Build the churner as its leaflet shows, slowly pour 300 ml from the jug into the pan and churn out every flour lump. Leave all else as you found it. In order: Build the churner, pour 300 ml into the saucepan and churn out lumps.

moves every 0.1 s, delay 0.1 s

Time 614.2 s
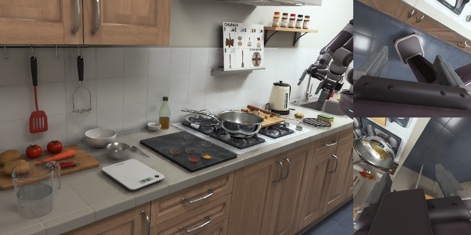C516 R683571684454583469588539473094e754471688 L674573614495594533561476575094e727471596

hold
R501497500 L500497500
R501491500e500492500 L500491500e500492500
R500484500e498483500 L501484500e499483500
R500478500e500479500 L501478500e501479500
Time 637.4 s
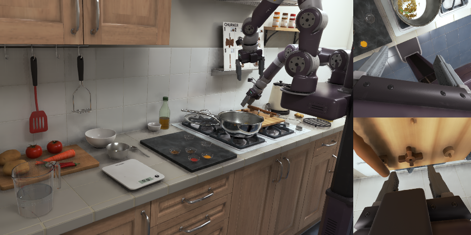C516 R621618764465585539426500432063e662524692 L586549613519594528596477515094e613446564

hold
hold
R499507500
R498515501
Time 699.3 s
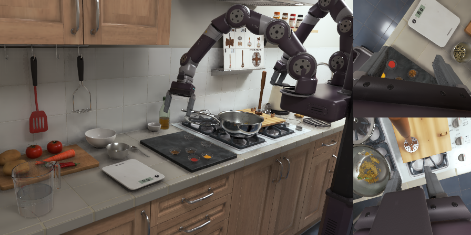C516 R643569698481593530584500554050e677460645 L504586573482589459409500541092e560485580

B500506500
B501512500
B501519500
R498499497 L498500497500500500500 B501526500
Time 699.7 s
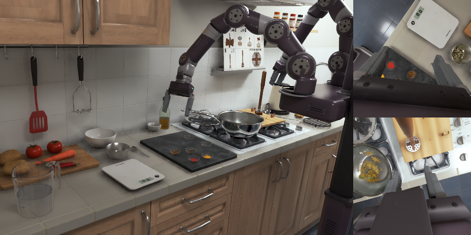C516 R641569696481593530584500554050e675460643 L502586571482589459409500541092e557485579

B501533500
B501539499
B501543499
B502548500
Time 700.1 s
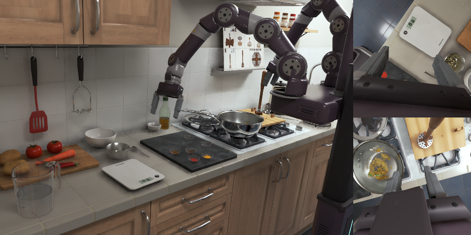C516 R628569686481593530585500553050e664460634 L489586562482589459409500541092e546485570

B502553500
L500500499 B502557500
B502560500
B503563499
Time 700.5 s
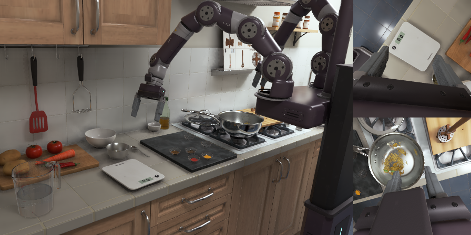C516 R609569672481593530585500553050e646460620 L470586547482589458409500541092e528485556

B503565499
B502567500
B502566500
B503568499
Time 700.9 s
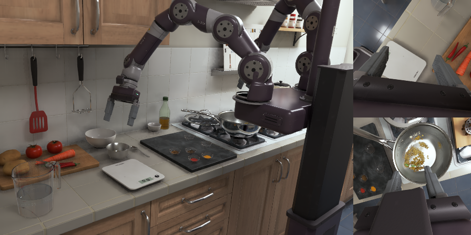C516 R586569654481593530585500553050e623460603 L447586529482589459409500541092e506485539

B503567499
B502565500
B502563500
B502561499
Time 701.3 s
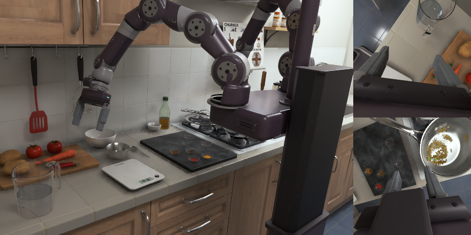C516 R563569636481593530585500553050e600460585 L423586512482589459409501541092e482485521

B502558499
B502553500
B502549500
B502544500
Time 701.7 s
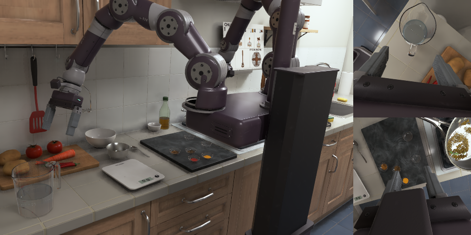C516 R543569621481593530585500553050e579460569 L404586497482589459409500541092e462485506

B502538500
B501532500
B501527500
B501520500
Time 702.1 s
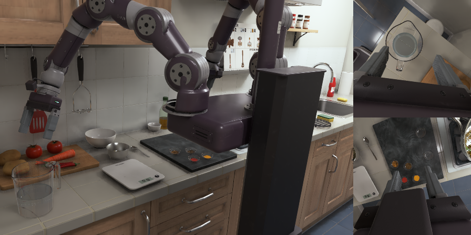C516 R530569611481593530585500553050e566460559 L391586487482589459409501541092e448485495

B500514500
B500507500
hold
hold
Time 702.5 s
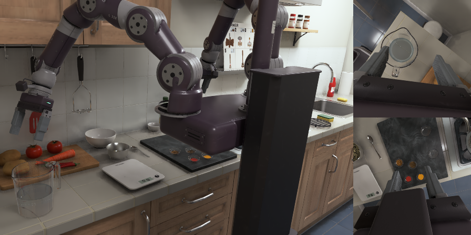C516 R526569608481593530585500553050e561460555 L387586484482589459409500541092e443485491

hold
hold
hold
L506508502500501500494
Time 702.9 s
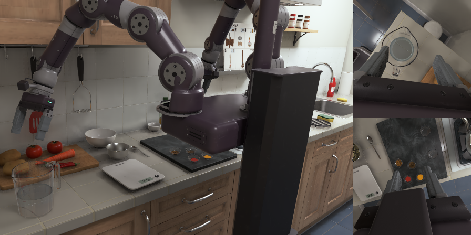C516 R527569608481593530585500553050e560460555 L387586484482589459409500541092e443485491

L512517508501501500480
L517524513501502500500
L522531515501502499485
L524535516502502499500
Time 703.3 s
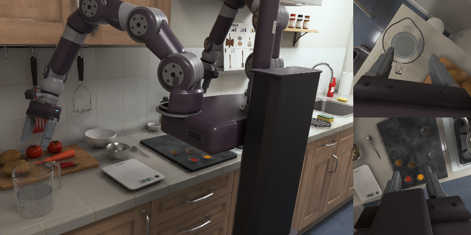C516 R527569608481593530585500553050e560460555 L392595488481590460410500543059e443488494

L522535516502502500492
L518532512502502500500
L513528507502502500496
L508527503
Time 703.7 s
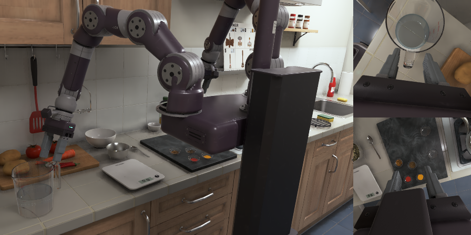C516 R527569608481593530585500553050e560460555 L401610494481590462411500546045e442496500

L503525500
L501524498
L500520497
L500515497500500500500
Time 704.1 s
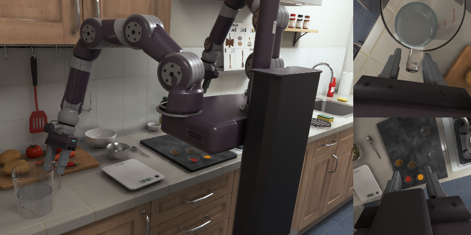C516 R527569608481593530585500553050e560460555 L402622494481591463411500546045e440506502

L500509496500500500497
L500506496
L500504496
L500502498
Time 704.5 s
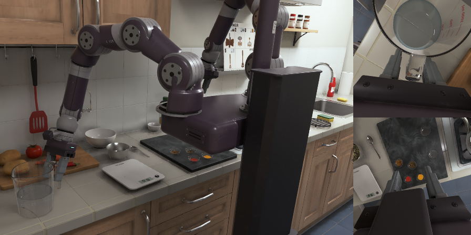C516 R527569608481593530585500553050e561460555 L401626492481591462411500546042e439511501

hold
hold
L501499500500500500460
L501499499500500500460
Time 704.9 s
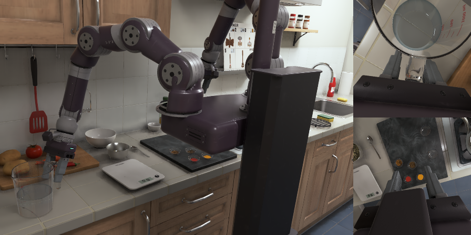C516 R527569608481593530585500553050e560460555 L401627492481591463411500546037e439511501

L501499499500500500474
hold
hold
hold
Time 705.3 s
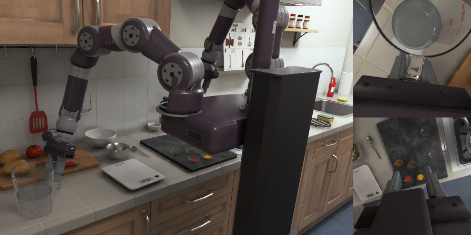C516 R527569608481593530585500553050e560460555 L401627492481591463411500546026e439511501

hold
hold
L501499499
hold
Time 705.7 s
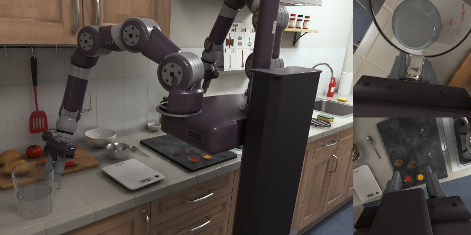C516 R527569608481593530585500553050e560460555 L401627492481591463411500546026e439511501

hold
L501490499
L501479499
L500468499500500501500
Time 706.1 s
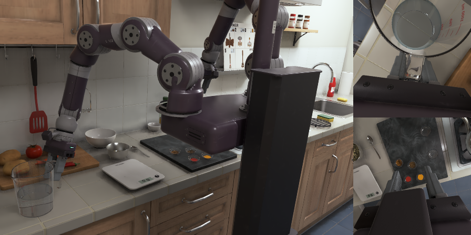C516 R527569608481593530585500553050e561460555 L401625492482591464411501546026e439510500

L501460501501499500500
L502456502503499499500
L502455502505499498500
L502456502505499498500
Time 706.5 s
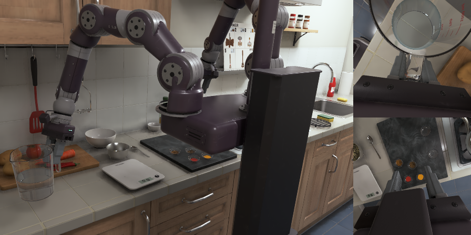C516 R527569608481593530585500553050e561460555 L402609493485594469411500545026e441496497

L501458502505500498500
L501463502504500499500
L502469501503499499500
L501475501502499499500
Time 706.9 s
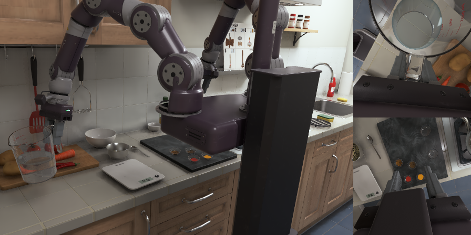C516 R527569608481593530585500553050e560460555 L402593494489597478410500544026e446482492

L501482500501500500500
L500489500
hold
hold
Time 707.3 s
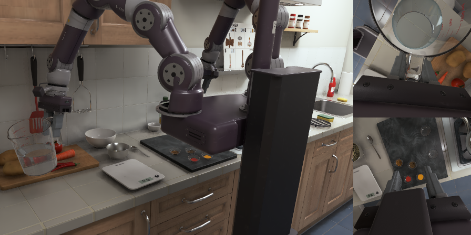C516 R527569608481593530585500553050e560460555 L403588494491598481410500544026e448477490

hold
hold
L502496500 B500497500
B500490500
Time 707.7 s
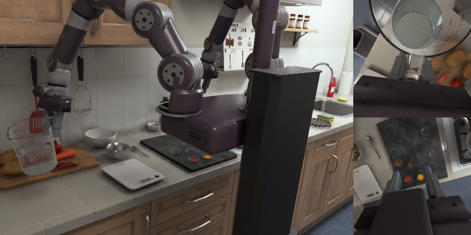C516 R527569608481593530585500553050e560460555 L402588494491598481410500544026e448477490

B500483500
B500476500
B500469500
L503496501498500501500 B500463500
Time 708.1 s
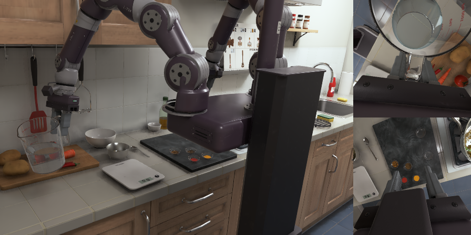C516 R533569613481593530585500553050e566460559 L409588499491598481410500544026e454477494

L502497500 B500457500
B500451500
B500447500
B500442500
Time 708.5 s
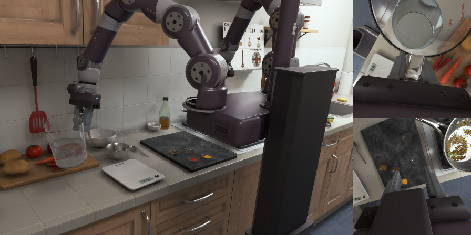C516 R549569626481593530585500553050e580460571 L424588512491598480410500544026e468477506

B500438500
B500435500
B500433500
B500430500
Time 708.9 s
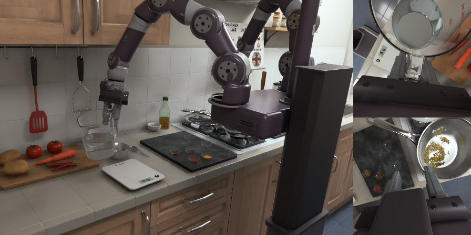C516 R570569644481593530585500553050e601460588 L446588530490598480410500544026e489477524

B500429500
B500429500
B500430500
B500429500
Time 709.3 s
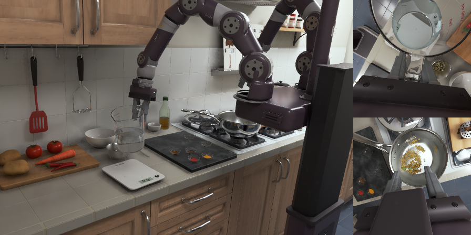C516 R594569664481593530585500553050e625460608 L470588550490597480410500544026e513477543

B500431500
B500434500
B500438500
B500441500
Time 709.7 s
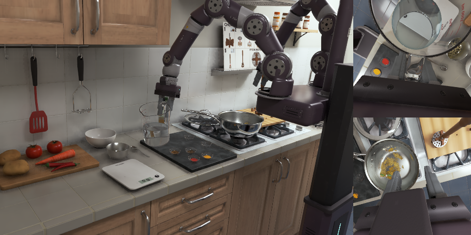C516 R618569683481593530585500553050e648460627 L493588569490597480410500544026e536477562

B500445500
B500449500
B501456500
B501461500
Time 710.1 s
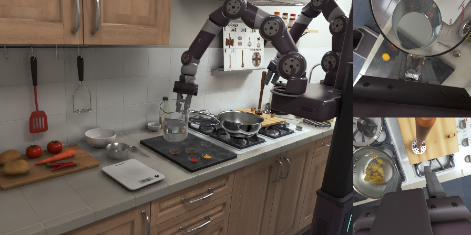C516 R636569698481593530585500553050e667460643 L512588584490597480410500544026e555477578

B500468500
B500474500
B500481500
B500489500
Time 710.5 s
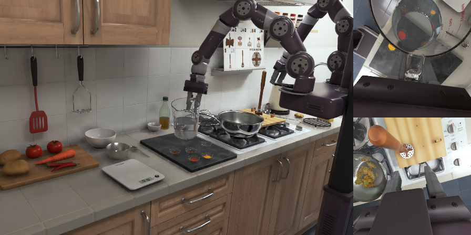C516 R646569707481593530585500553050e679460652 L522588593490597480410500544026e567477588

B500495500
hold
hold
hold
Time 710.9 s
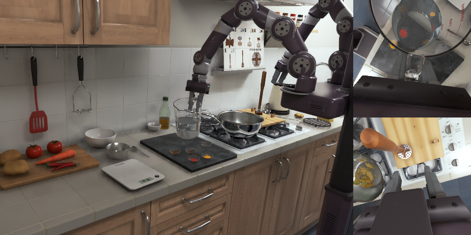C516 R647569708481593530585500553050e681460654 L523588594490598480410500544026e569477590

hold
hold
L508492508500499500500
L513488516501499500500
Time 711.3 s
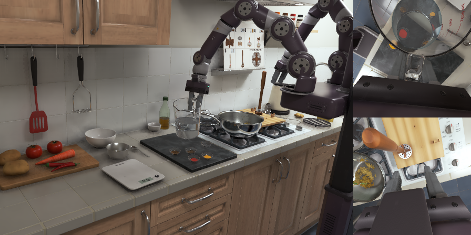C516 R647569708481593530585500553050e681460654 L523588594491598480410500543026e569477590

L518483524502498500500
L522480531503498499500
L525478535504497499500
L527477537505497499500
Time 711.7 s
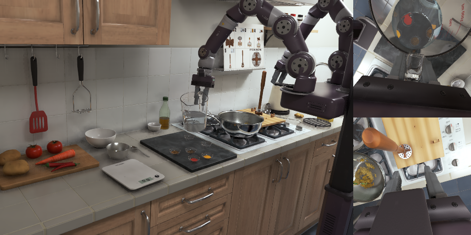C516 R647569708481593530585500553050e681460654 L532581605494599485409500540026e575472593

L527476538505497498500
L527477538504497498500
L528480538504497499500
L530482538504497500500
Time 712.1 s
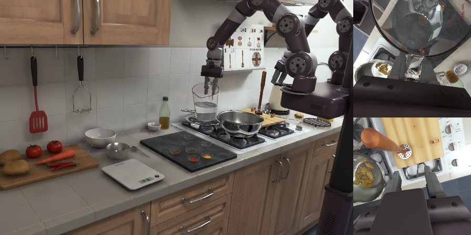C516 R647569708481593530585500553050e681460654 L544572622498600493407500536026e584466596

L532486537502497500500
L533489537501497500500
L534492537501497500500
L535495537501497500500
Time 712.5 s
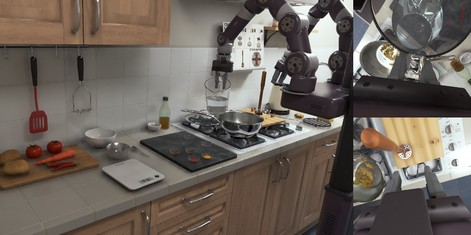C516 R648569708481593530585500553050e681460654 L559568638499600497405500531026e593463601

L535497536500496500500
L534498535499496500500
L534498537500497500500
L533499539501497500500
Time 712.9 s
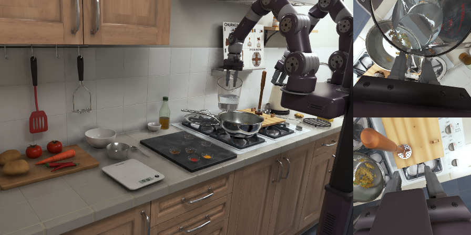C516 R648569708481593530585500553050e681460654 L574568654499600497403500525026e600464609

L529500540502497500500
L525501542503497500500
L522502545504497500500
L520503545505497500500
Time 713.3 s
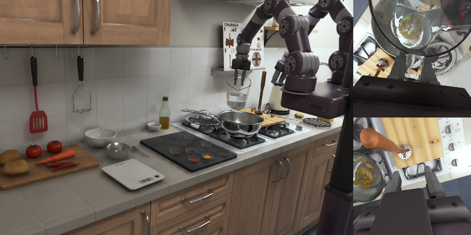C516 R648569708481593530585500553050e681460654 L587569672500600501402500521026e606469618

L520503546505497500500
L520504545506497500500
L521506540508497499500
L521507534509497499500
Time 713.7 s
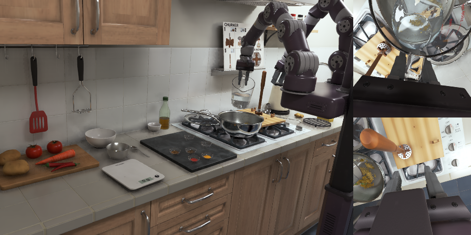C516 R648569708481593530585500553050e681460654 L597572692501599510401499516026e609477627

L517506523507498500500
L513505515506498500500
L507501507
L502498500501500500500
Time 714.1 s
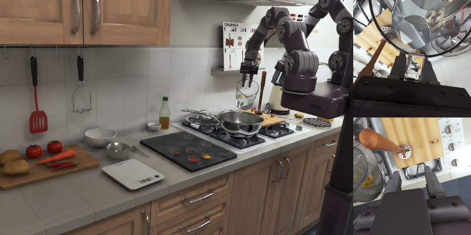C516 R648569708481593530585500553050e681460654 L604576702502598521401499512026e613481632

hold
hold
hold
hold
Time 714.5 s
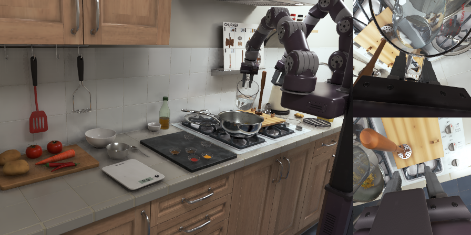C516 R648569708481593530585500553050e681460654 L604576702502598522401499513026e613482632

L500497498500500499500
L499497497
hold
hold
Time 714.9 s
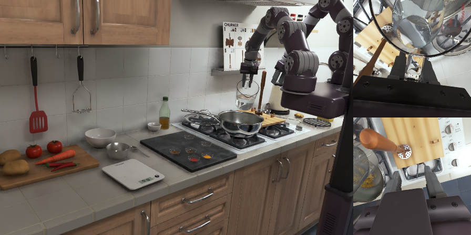C516 R648569708481593530585500553050e681460654 L604576702503598522401500513026e613482632

hold
hold
hold
hold
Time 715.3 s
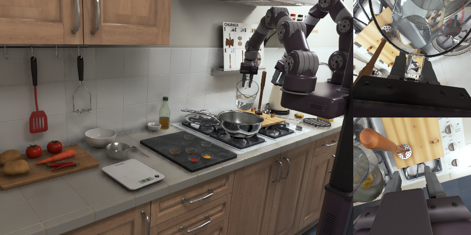C516 R648569708481593530585500553050e681460654 L604576702503598522401500513026e613481631

L500496497502500500500
L500494496504500500500
L500494495503500500500
L500494495503500500500
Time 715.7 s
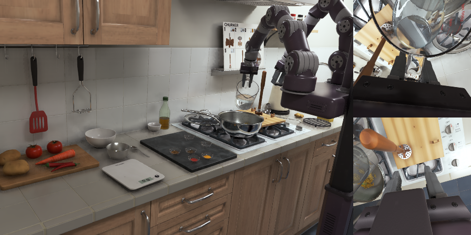C516 R648569708481593530585500553050e681460654 L604575701503596527401500513026e613480630

L500494496504500500500
L500494496504500499500
L500494496503500499500
L500495495503500500500
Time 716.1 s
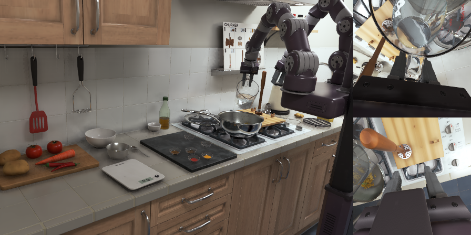C516 R648569708481593530585500553050e681460654 L604574701504594533401500513026e612477627

L500495495503500500500
L500496495503500500500
L500496495503500500500
hold
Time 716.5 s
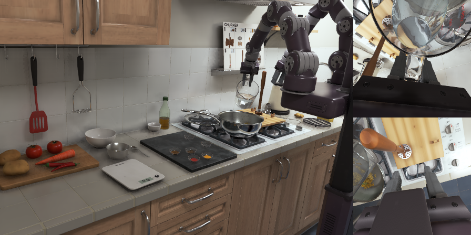C516 R648569708481593530585500553050e681460654 L604573700505592539401500513026e612475625

L500497496501500500500
L500497497502500500500
hold
L500497496501500500500
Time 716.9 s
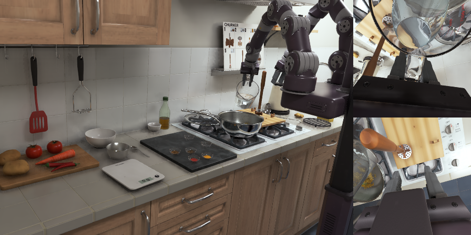C516 R648569708481593530585500553050e681460654 L603573699505591541401500513026e612475624

hold
hold
L500496498500500500500
L500497498501500500500
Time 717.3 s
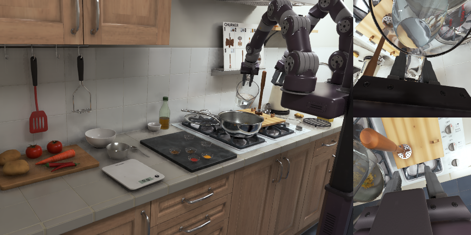C516 R648569708481593530585500553050e681460654 L603573699505591542401500513026e612474623

hold
L500497497
L501496497501500500500
hold
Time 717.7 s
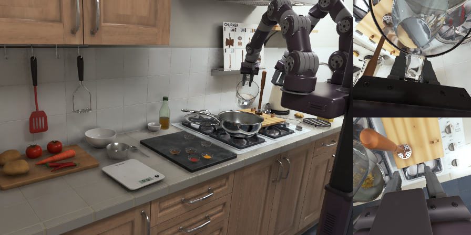C516 R648569708481593530585500553050e681460654 L603572699505590543401500513026e612474623

hold
L500498497
L500498497501500500500
hold
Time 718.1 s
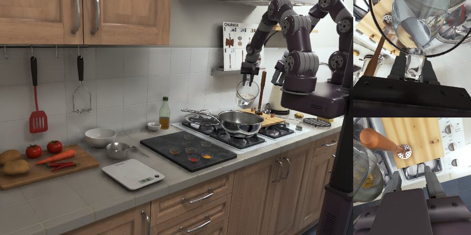C516 R648569708481593530585500553050e681460654 L603572699505590544401500513026e612474623

hold
hold
L500497497
L500497497501500500500
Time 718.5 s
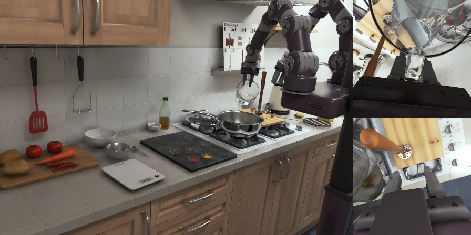C516 R648569708481593530585500553050e681460654 L603572698505589545401500513026e612474622

hold
hold
hold
L500498497501500500500
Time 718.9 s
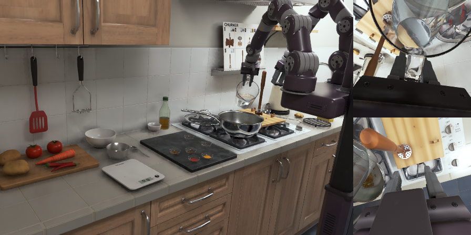C516 R648569708481593530585500553050e681460654 L603572698505589545401500513026e612474622

hold
L500497497
hold
L500497497501500500500
